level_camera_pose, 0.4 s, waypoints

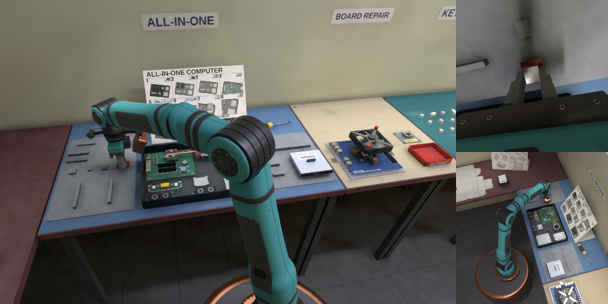R -377 763 810, 0 100 0, -21 0 98, 25. Camera 786, 2 65 76, 100 -3 0
R406691452500600500479500598025

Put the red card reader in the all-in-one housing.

R406685452500600500479500598000
